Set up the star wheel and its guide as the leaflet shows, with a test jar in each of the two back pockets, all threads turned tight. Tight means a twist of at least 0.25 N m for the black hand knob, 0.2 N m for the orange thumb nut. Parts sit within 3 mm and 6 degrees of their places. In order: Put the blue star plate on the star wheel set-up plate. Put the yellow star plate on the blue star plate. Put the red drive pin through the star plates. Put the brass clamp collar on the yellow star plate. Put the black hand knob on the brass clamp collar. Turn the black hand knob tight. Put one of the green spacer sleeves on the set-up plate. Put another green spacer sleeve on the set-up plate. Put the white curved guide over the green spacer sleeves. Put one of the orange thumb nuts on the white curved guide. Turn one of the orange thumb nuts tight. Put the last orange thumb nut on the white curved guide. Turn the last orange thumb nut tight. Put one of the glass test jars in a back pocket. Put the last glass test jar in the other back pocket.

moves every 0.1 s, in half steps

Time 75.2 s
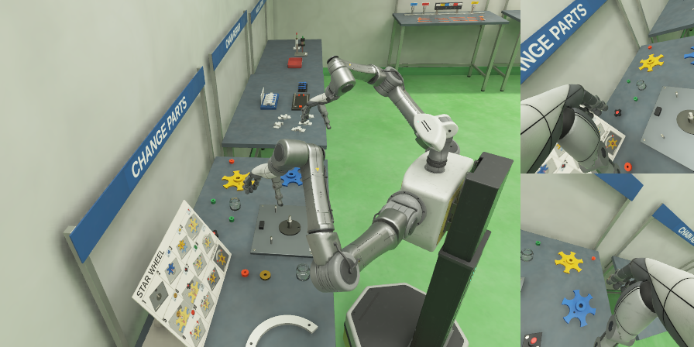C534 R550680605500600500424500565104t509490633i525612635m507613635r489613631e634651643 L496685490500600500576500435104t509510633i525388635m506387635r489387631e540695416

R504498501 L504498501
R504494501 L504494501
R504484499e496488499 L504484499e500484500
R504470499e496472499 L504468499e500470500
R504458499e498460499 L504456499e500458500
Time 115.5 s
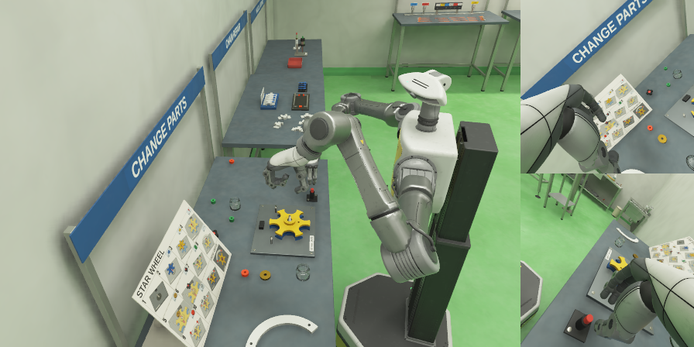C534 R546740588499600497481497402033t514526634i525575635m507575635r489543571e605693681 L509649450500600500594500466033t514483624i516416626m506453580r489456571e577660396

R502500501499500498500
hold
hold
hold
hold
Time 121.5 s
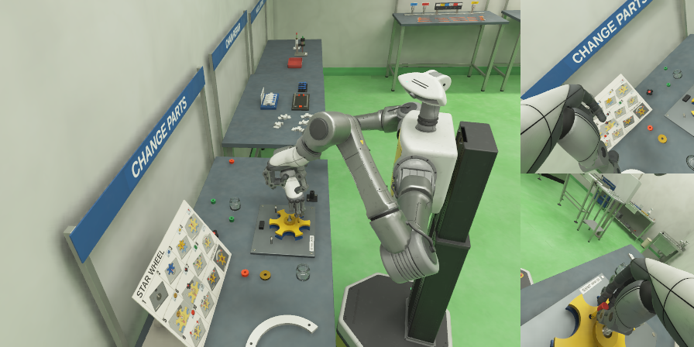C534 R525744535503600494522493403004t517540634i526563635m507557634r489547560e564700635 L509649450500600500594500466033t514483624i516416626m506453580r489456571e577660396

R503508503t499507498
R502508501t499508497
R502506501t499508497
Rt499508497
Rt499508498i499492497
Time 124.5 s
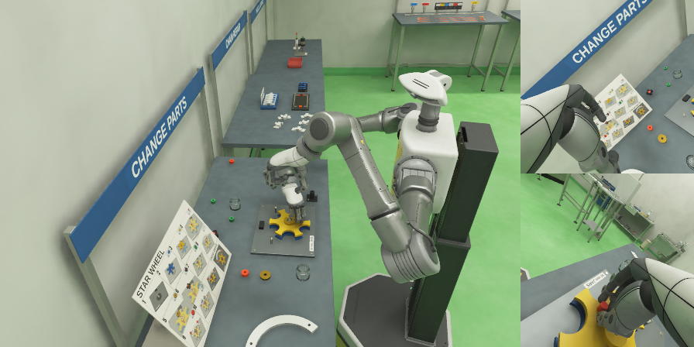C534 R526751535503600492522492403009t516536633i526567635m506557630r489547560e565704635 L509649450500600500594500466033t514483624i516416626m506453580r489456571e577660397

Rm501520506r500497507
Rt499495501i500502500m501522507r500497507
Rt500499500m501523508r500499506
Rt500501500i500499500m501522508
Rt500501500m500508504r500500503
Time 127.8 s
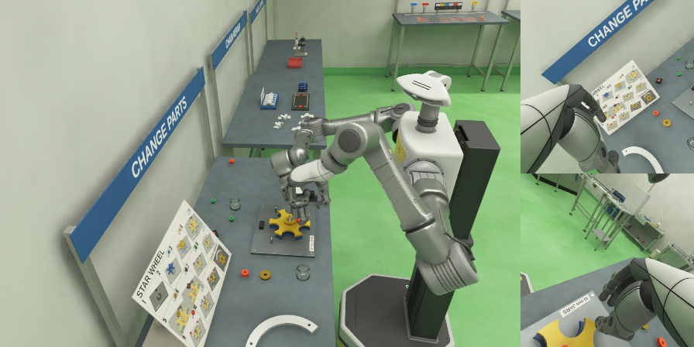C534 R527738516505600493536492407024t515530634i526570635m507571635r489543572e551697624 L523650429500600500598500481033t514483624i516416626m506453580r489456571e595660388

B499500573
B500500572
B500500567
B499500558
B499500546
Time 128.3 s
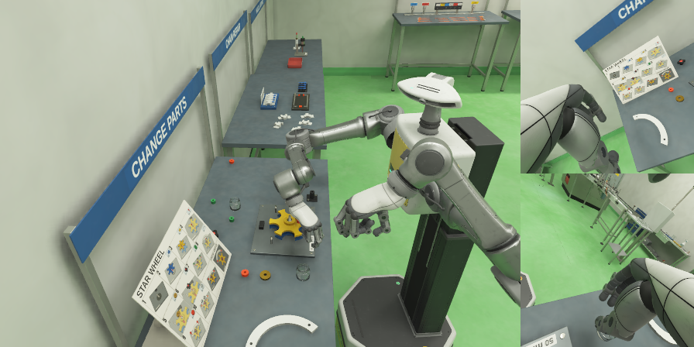C534 R535738488506600495557492418024t515530634i526570635m507571635r489543572e533697597 L552650403500600500600500504033t514483624i516416626m506453580r489456571e632660379

B500500530
B500500513
hold
hold
hold
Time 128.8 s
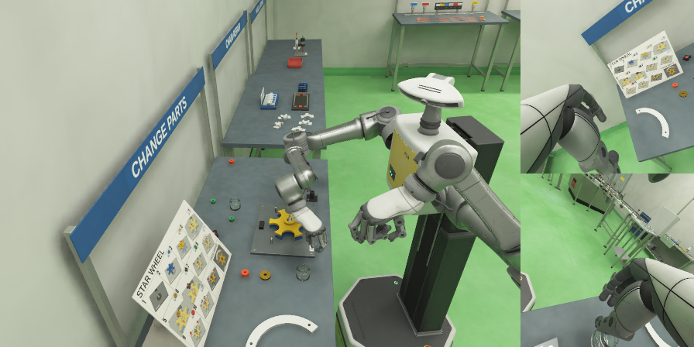C534 R537738484506600495560492421024t515530634i526570635m507571635r489543572e529697591 L556649400500600500600500508033t514483624i516416626m506453580r489456571e641660379

hold
hold
hold
hold
R475500514500508500500
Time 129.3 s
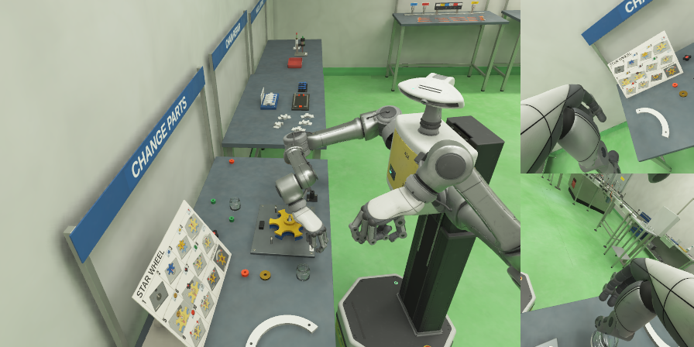C534 R536738484506600495560492420024t515531634i526570635m507571635r489543572e529697591 L557649399500600500600500508033t514483624i516416626m506453580r489456571e641660379

R447504526500518500500
R420506539501532502500
R401508547501544502500
R394510551502554501500
R392510552502560501500
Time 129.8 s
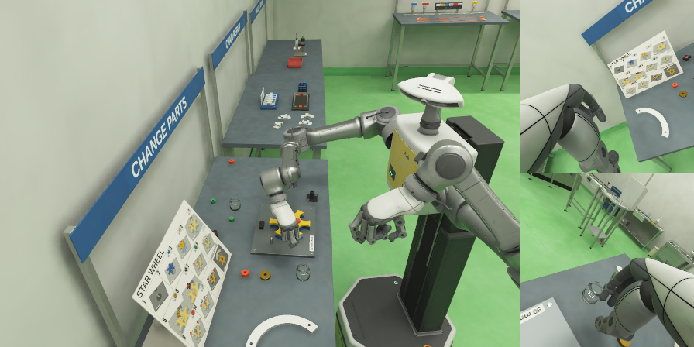C534 R513740495504600495528494404024t515531634i526570635m507571635r489543572e530697602 L557649399500600500600500508033t514483624i516416626m506453580r489456571e641660379

R396508549503564503500
R401508545503564503500e505494536
R405508544503564503500
R407508543502564501500
R407508543501566502500
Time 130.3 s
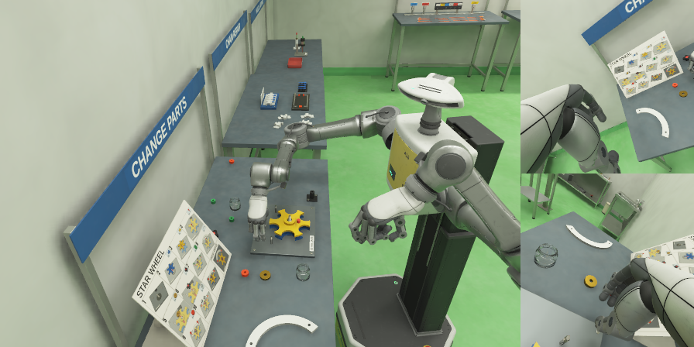C534 R487743506501600496471497404024t515531634i526570635m507571635r489543572e532696611 L557649399500600500600500508033t514483624i516416626m506453580r489456571e641660379

R405508544502566501500
R405508544502566501500
R402508542502564501500
R399508545502564501500
R395510547504562501500
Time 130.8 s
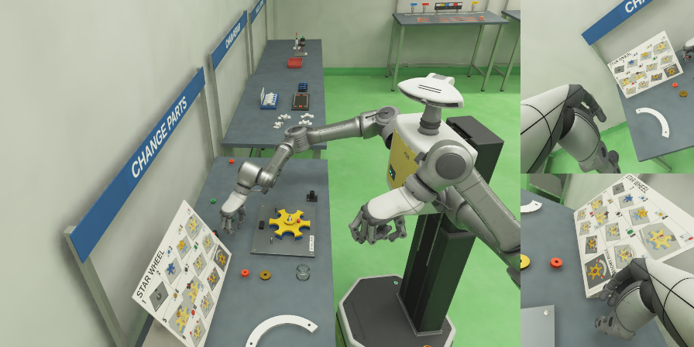C534 R460745517501600498424499436024t515531634i526570635m507571635r489543572e532699608 L557649399500600500600500508033t514483624i516416626m506453580r489456571e641660379

R391510548502558501500
R395508547502552501500
R412506539502538501500
R434504531503526503500e491484444
R463500517501514504500
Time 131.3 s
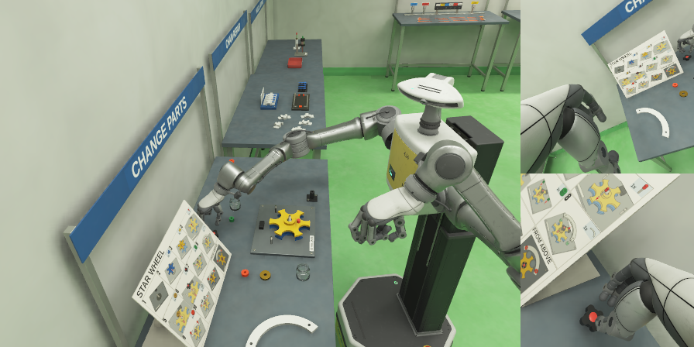C534 R437748527501600500406501466024t515531634i526570635m507571635r489543572e530697595 L557649399500600500600500508033t514483624i516416626m506453580r489456571e641660379

hold
hold
hold
R502498501
hold
L502500501
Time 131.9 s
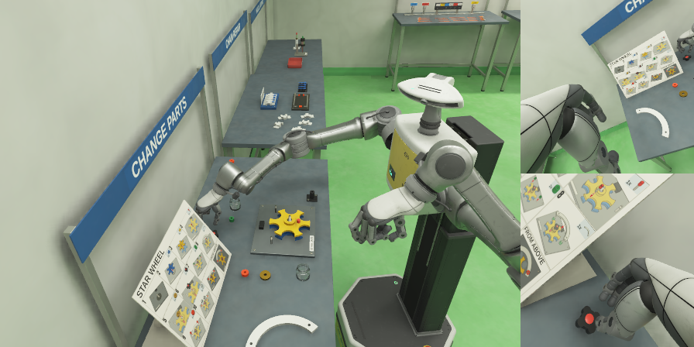C534 R437748528500600500406500467024t515531634i526570635m507571635r489543572e530697594 L557649399500600500600500508033t514483624i516416626m506453580r489456571e641660379

L498504501
L491514497
L481526493500502500500e495514497
L472542490499504498500e486522496
L463554488499504498500e482530495
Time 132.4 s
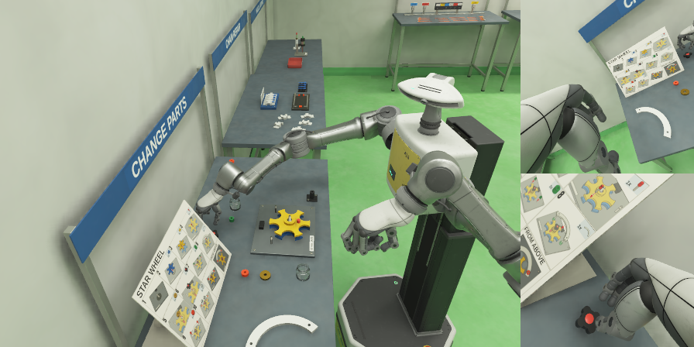C534 R437747528500600500406500467024t515531634i526570635m507571635r489543572e530697594 L551657397501600500600499506033t514483624i516416626m506453580r489456571e640663378

L455568489499506498500e480532496
L450580492499508498500e480538496
L443592497499510496500e472544496
L437604505497512497500e466548498
L431614515495516497500e460554498
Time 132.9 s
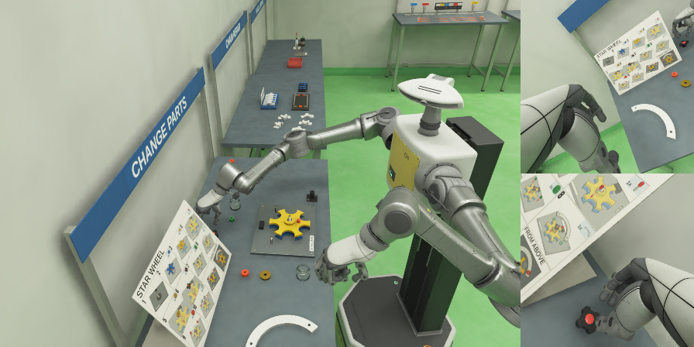C534 R437748528500600500406500467024t515531634i526570635m507571635r489543572e529697594 L536681395505600499600495498033t514483624i516416626m506453580r489456571e633673377

L431622527495520497500e451558503
L429624542493524498500
L432632558491528499500
L430630572494526502500e438564515
L419626592503520503500e427564520
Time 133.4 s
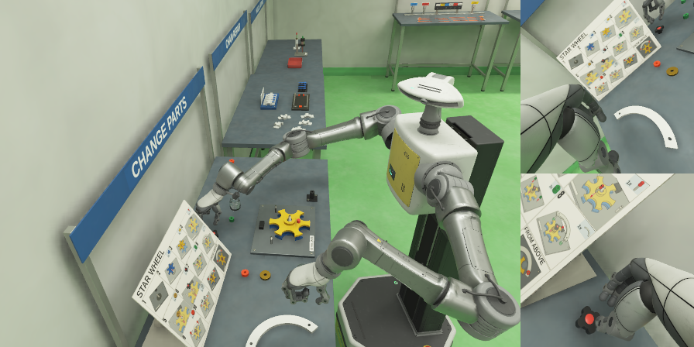C534 R437747528500600500406500467024t515531634i526570635m507571635r489543572e530696594 L517714408507599492597491477033t514483624i516416626m506453580r489456571e619688379

L413618612510514505500e415562528
L414608631512512505500e405564537
L422594641510514505500e405556544
L436584647508516506500e410550548
L448572645506516506500e417536548
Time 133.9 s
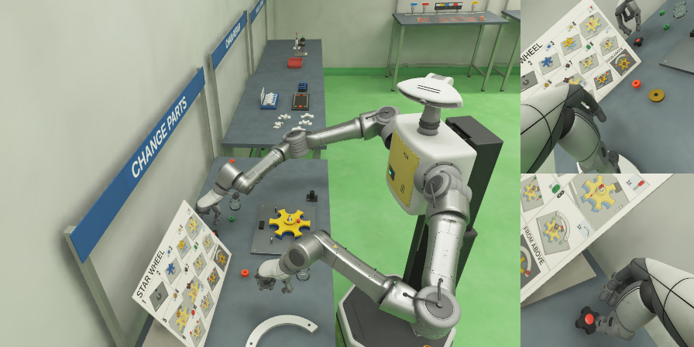C534 R437748528500600500406500467024t515531634i526570635m507571635r489543572e530697594 L498738439505600499594495465033t514483624i516416626m506453580r489456571e596701388

L461562639504518507500e423528549
L471550626502518508500e432520546
L481540610502516506500e442516543
L490530591501514504500e452510535
L494522571501510504500e461508531
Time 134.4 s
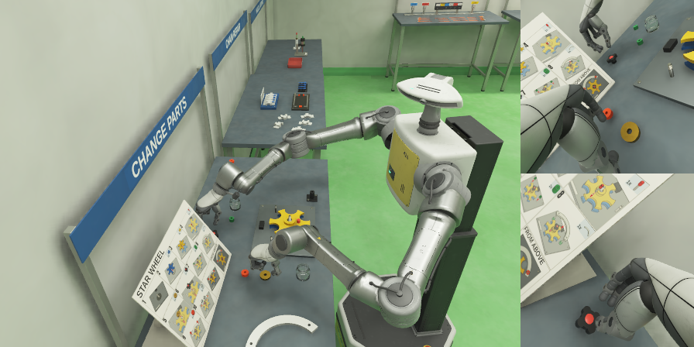C534 R437748528500600500406500467024t515531634i526570635m507571635r489543572e530696594 L491752471501600500587499451033t514483624i516416626m506453580r489456571e580705399

L498514547501506504500e475504520
L499506525501504502500
hold
hold
hold
L502522501
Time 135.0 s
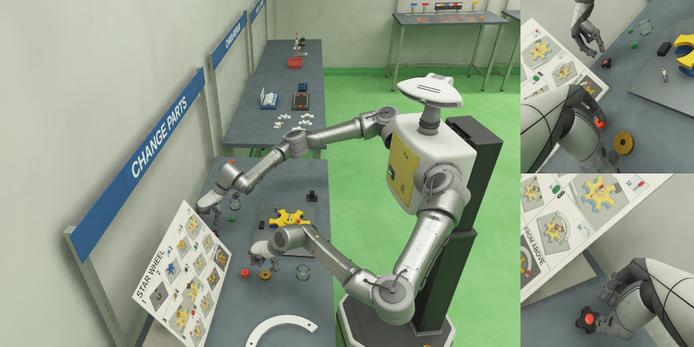C534 R437748528500600500406500467024t515531634i526570635m507571635r489543572e530696594 L490753475500600500586500449033t514483624i516416626m506453580r489456571e577706402

L502544501
L503554503
L502550501
L502538501
L502524501
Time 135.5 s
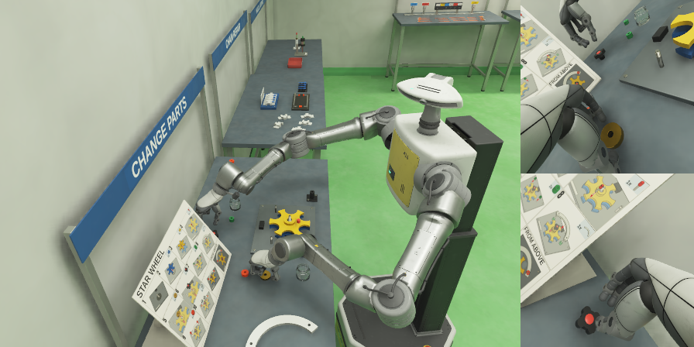C534 R437748528500600500406500467024t515531634i526570635m507571635r489543572e530697594 L490765475500600500586500449033t514483624i516416626m506453580r489456571e579712404

L502512501
hold
hold
Lt501496498i501503498
Lt501495498i501505498
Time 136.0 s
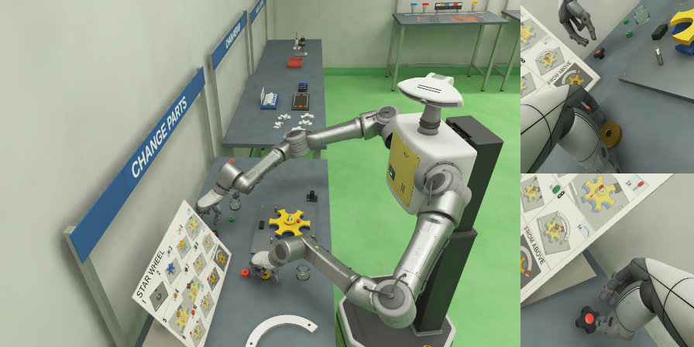C534 R437748528500600500406500467024t515531634i526570635m507571635r489543572e530697594 L490766475500600500586500449032t514483624i516416625m506453580r489456571e579713404

hold
Lt500497500i500505500
Li500504500
Li500504500
Lt500498500i500504501
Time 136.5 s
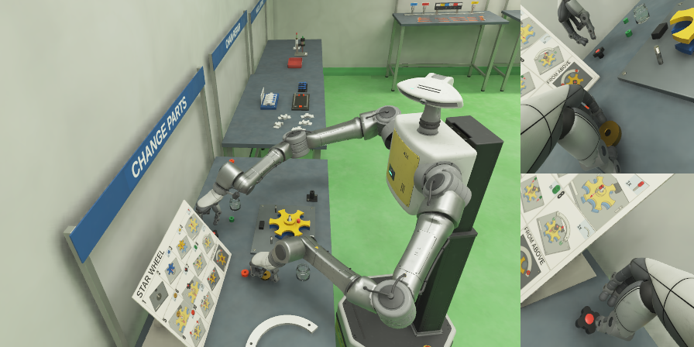C534 R437747528500600500406500467024t515531634i526570635m507571635r489543572e530697594 L490767475500600500586500449024t515478622i517422623m506453580r489456571e579714404

Lt501496500i501504501
Lt501495500i501504501
Lt500499500i500501500
Lt500497499i500504499m500500498r500500498
Lt500494498i501507497m500500496r500500497
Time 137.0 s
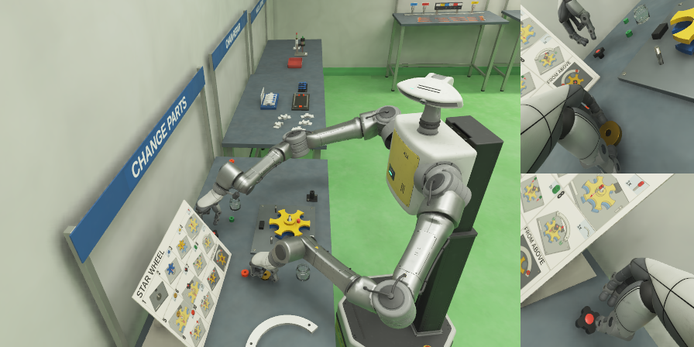C534 R437747528500600500406500467024t515531634i526570635m507571635r489543572e530697594 L490767475500600500586500449022t515477622i517424623m506453580r489456571e579714404

Lt500493498i501508497r500500497
Lt500492499i501508498m500500497r500500497
Lt500492499m500500497r500500497
Lt500493499m500500497r500500497
Lt500493499m500500497r500500497
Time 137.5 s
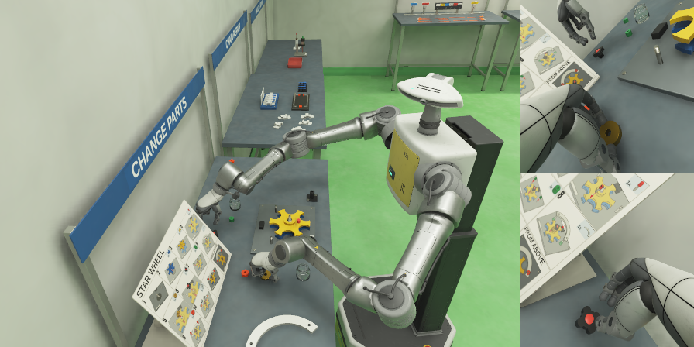C534 R437747528500600500406500467024t515531634i526570635m507571635r489543572e530696594 L490767475500600500586500449020t515476622i517425623m506453574r489456566e579714404

Rt499496500i500504500m500504500 L504488505t500493499m500500497r500499497
Rt499493500i500508500m500507500 L505468509
Rt498490500i500511500m500510500 L513450528t500493498m501500497r500499497
Rt498489500i500511500m500511500 L526442557500502500500t500492498m501500497
Rt498489500i500511500m500511500 L538444584500504500500
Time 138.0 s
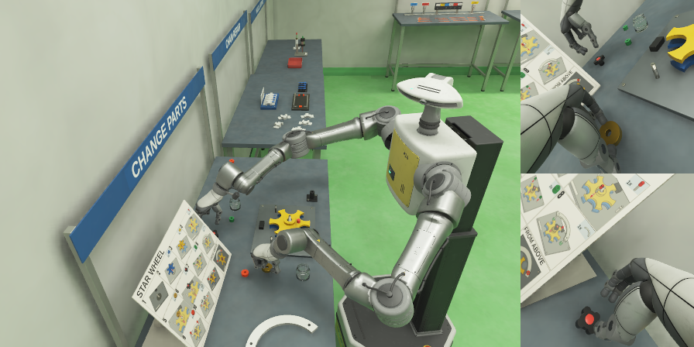C534 R437748527500600500406500467044t514521634i526581635m507581635r489543572e530696594 L493759481500600500586500448020t515476622i517425623m507453570r489455562e577711404

Rt498489500i500510500m500511500 L544448602498506501500t500493499m500499498r500499499
Ri500507500 L548454611500508500500
L549454613500508500500
L550456610499506498500e447500558
L551458612499506498500e445498565
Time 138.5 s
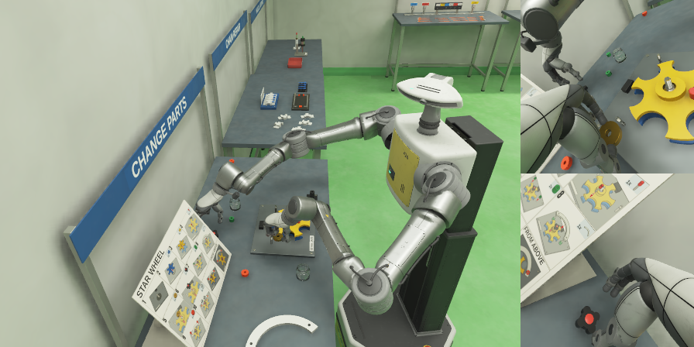C534 R437748528500600500406500467065t512510634i526591635m507592635r489543572e530696594 L505747508500600500583500444021t515476622i517425623m507452568r489454561e566713416

L551462612500506500500e445500573
L551470612500506500500
L544484595500506500500
L534504569
L521514542502502499500
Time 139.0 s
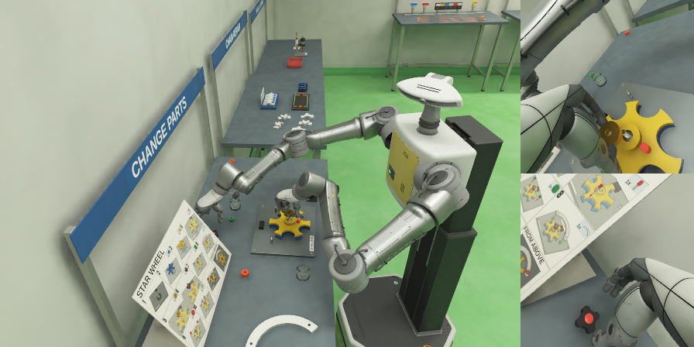C534 R437748528500600500406500467065t512510634i526591635m507592635r489543572e530696594 L516742533500600499580500440021t515476622i517425623m507452568r489454561e555714434

hold
hold
hold
hold
L502498501
hold
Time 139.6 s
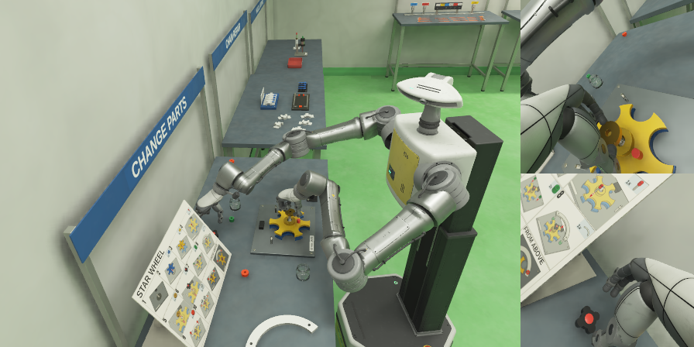C534 R437748528500600500406500467065t512510634i526591635m507592635r489543572e530696594 L517744535500600500580500440021t515476622i517425623m507452568r489454561e555716436

L501504502503500497500
L498512501509500495500
L498514501507500496500
L500514500
L502512501
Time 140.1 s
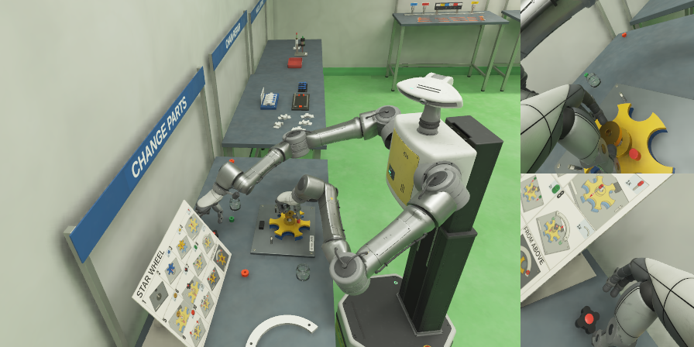C534 R437748528500600500406500467065t512510634i526591635m507592635r489543572e530696594 L517747536503600504580500440021t515476622i517425623m507452568r489454561e557718435

L504512501
hold
hold
hold
L500510500
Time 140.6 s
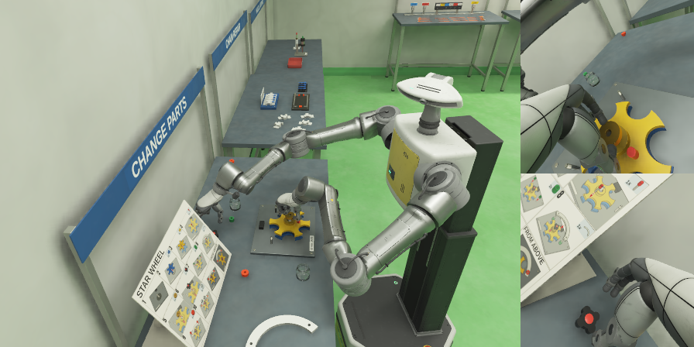C534 R437748528500600500406500467065t512510634i526591635m507592635r489543572e530696594 L517748536503600504580500440021t515476622i517425623m507452568r489454561e557720435

L502520499
L502520501
L502512501t500494499i501506499
Lt500498500i500502500
Lt500501500i500499500
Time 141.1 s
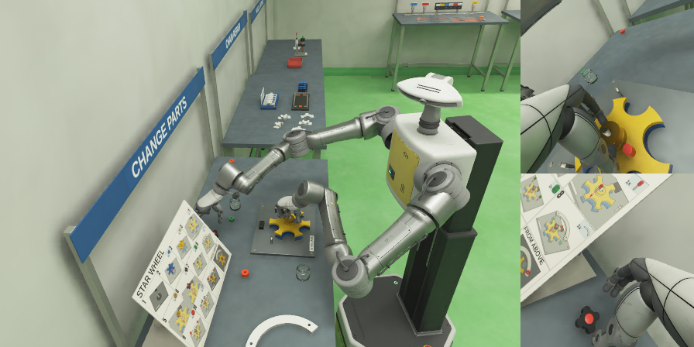C534 R437748528500600500406500467065t512510634i526591635m507592635r489543572e530696594 L517752536503600504580500440022t515476622i517425624m507452568r489454561e559722435

hold
Lt500501500
Lt500501500i500499500
Lt500503500i500497500
Lt499506502i499492501m500501504r500501503
Lt499504502i499494501m500501506r500501506
Lt499502501m500500506r500503507
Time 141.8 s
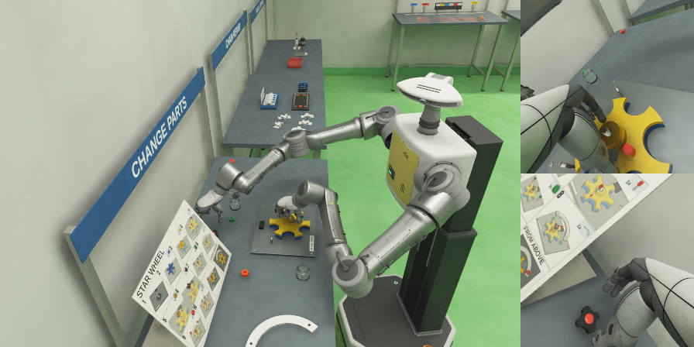C534 R437748528500600500406500467065t512510634i526591635m507592635r489543572e530696594 L517752536503600504580500440031t514482624i516417624m507453571r489455564e559722435

Lt500500499m500500507r500501506
Lm499500506r500501505
hold
Lm500500502
Lm500500501
L502496499
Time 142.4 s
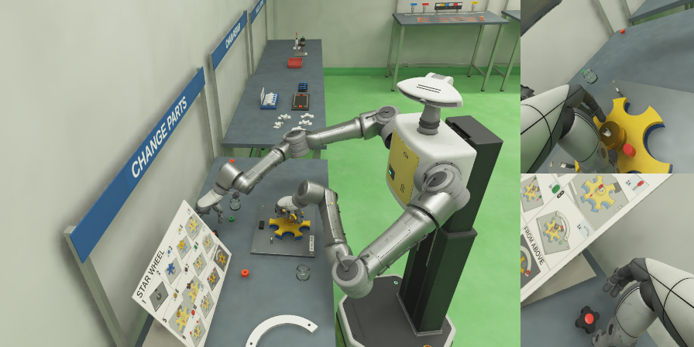C534 R437748528500600500406500467065t512510634i526591635m507592635r489543572e530696594 L517752536503600504580500440031t514482623i516417624m507453579r489457571e559722435

L502494499m500500501
L502494501
L502496501
L502496501
hold
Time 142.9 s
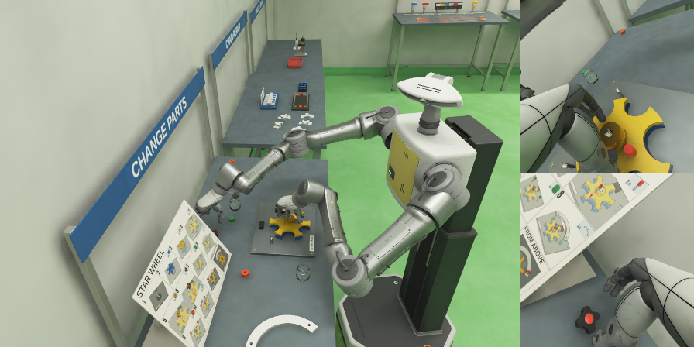C534 R437748528500600500406500467065t512510634i526591635m507592635r489543572e530696594 L517751536503600504580500440031t514482623i516417624m507453580r489457571e559722435

hold
hold
R504520499 L499480496
R506542498 L496464489
R506554498 L485462465500498500500
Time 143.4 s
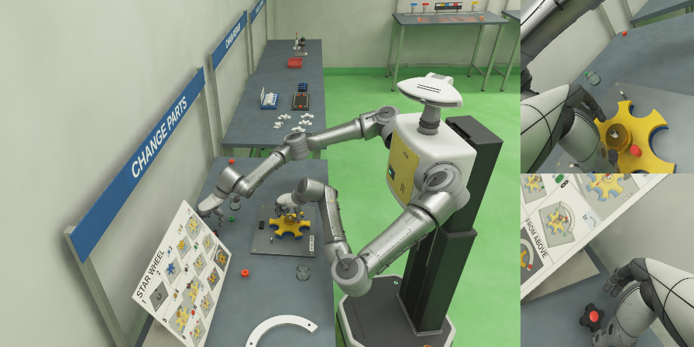C534 R437753527500600500406500467065t512510634i526591635m507592635r489543572e530699593 L516747534503600504580500440031t514482623i516417624m507453580r489457571e558719434

R504550499 L475472439498496501500
R504536499 L463482413498494501500
R504524499t501503500i500498500m500498500 L456490398499492502500e531468430
Rt501506500i500495500m500495500 L452496391499488502500
R504502501t501506500i500495500 L452498391496488501500
